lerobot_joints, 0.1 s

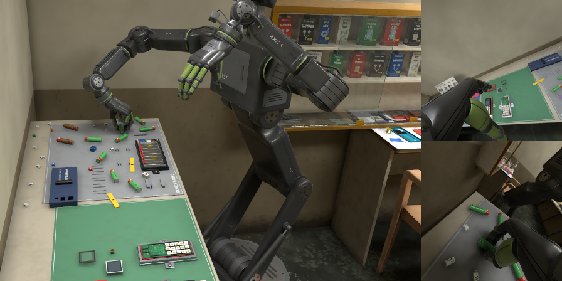R joints 80 59 -106 83 113 -92 -139, 360 -365 15, 0 0 -100, -93 36 0, 13, tips 15 32 124, 24 59 125, 6 60 125, -10 41 57, -22 41 52. L joints 112 65 -70 108 86 -98 41, 446 310 412, 0 0 -100, -100 0 0, 96, tips 15 12 123, 21 -106 124, 4 -106 125, -13 -107 122, -28 -104 102. Torso joints 470. Base. Camera 1130 1315 840, -53 -73 -43, -83 56 7
{"right_j1.pos": 79.5, "right_j2.pos": 59.2, "right_j3.pos": -106.2, "right_j4.pos": 83.0, "right_j5.pos": 113.1, "right_j6.pos": -91.9, "right_j7.pos": -139.3, "right_grip.pos": 13, "right_thumb_x.pos": 14.8, "right_thumb_y.pos": 32.0, "right_thumb_z.pos": 123.9, "right_index_x.pos": 23.7, "right_index_y.pos": 59.5, "right_index_z.pos": 125.5, "right_middle_x.pos": 6.4, "right_middle_y.pos": 60.1, "right_middle_z.pos": 125.1, "right_ring_x.pos": -10.2, "right_ring_y.pos": 41.4, "right_ring_z.pos": 56.8, "right_little_x.pos": -21.6, "right_little_y.pos": 41.0, "right_little_z.pos": 51.9, "left_j1.pos": 111.7, "left_j2.pos": 65.5, "left_j3.pos": -70.0, "left_j4.pos": 107.6, "left_j5.pos": 85.8, "left_j6.pos": -97.6, "left_j7.pos": 40.8, "left_grip.pos": 100, "left_thumb_x.pos": 15.1, "left_thumb_y.pos": 12.0, "left_thumb_z.pos": 123.1, "left_index_x.pos": 21.1, "left_index_y.pos": -105.7, "left_index_z.pos": 124.2, "left_middle_x.pos": 4.0, "left_middle_y.pos": -106.2, "left_middle_z.pos": 125.3, "left_ring_x.pos": -12.5, "left_ring_y.pos": -106.9, "left_ring_z.pos": 121.5, "left_little_x.pos": -28.1, "left_little_y.pos": -104.4, "left_little_z.pos": 102.2, "t1.pos": 470.4, "forward.pos": 0.0, "left.pos": 0.0, "turn_left.pos": 0.0}

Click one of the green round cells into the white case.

{"right_j1.pos": 81.5, "right_j2.pos": 60.6, "right_j3.pos": -105.2, "right_j4.pos": 85.4, "right_j5.pos": 113.5, "right_j6.pos": -94.2, "right_j7.pos": -137.5, "right_grip.pos": 0, "right_thumb_x.pos": 16.8, "right_thumb_y.pos": 48.5, "right_thumb_z.pos": 118.8, "right_index_x.pos": 22.9, "right_index_y.pos": 51.0, "right_index_z.pos": 122.7, "right_middle_x.pos": 5.5, "right_middle_y.pos": 52.4, "right_middle_z.pos": 121.9, "right_ring_x.pos": -10.5, "right_ring_y.pos": 41.6, "right_ring_z.pos": 56.6, "right_little_x.pos": -21.6, "right_little_y.pos": 41.8, "right_little_z.pos": 51.0, "left_j1.pos": 111.7, "left_j2.pos": 65.5, "left_j3.pos": -69.9, "left_j4.pos": 107.7, "left_j5.pos": 85.9, "left_j6.pos": -97.6, "left_j7.pos": 40.8, "left_grip.pos": 100, "left_thumb_x.pos": 15.1, "left_thumb_y.pos": 12.0, "left_thumb_z.pos": 123.1, "left_index_x.pos": 21.1, "left_index_y.pos": -105.7, "left_index_z.pos": 124.2, "left_middle_x.pos": 4.0, "left_middle_y.pos": -106.2, "left_middle_z.pos": 125.3, "left_ring_x.pos": -12.5, "left_ring_y.pos": -106.9, "left_ring_z.pos": 121.5, "left_little_x.pos": -28.1, "left_little_y.pos": -104.4, "left_little_z.pos": 102.2, "t1.pos": 470.4, "forward.pos": 0.1, "left.pos": 0.0, "turn_left.pos": 0.0}
